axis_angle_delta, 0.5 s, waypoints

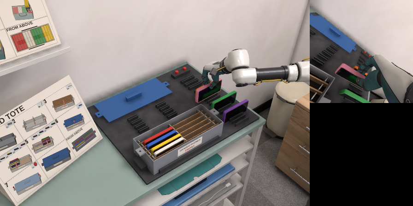R 413 -604 155, 3 -6 -100, 51 -86 7, 6, tips 16 37 123, 25 57 125, 7 58 125, -10 41 58, -20 38 54. Base. Camera 720 555 1106, -5 -74 -67, -100 7 -1

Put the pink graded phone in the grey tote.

position: 6.8 18.3 0.9; rotation: -0.91 -0.03 0.41 0.1; gripper: 0.0; thumb: 0.6 3.9 -2.3; index: -0.6 -2.3 -1.1; middle: -0.3 -2.1 -1.2; ring: 0.0 0.0 0.0; little: 0.1 0.0 0.0
base: 0.0 0.0 0.0
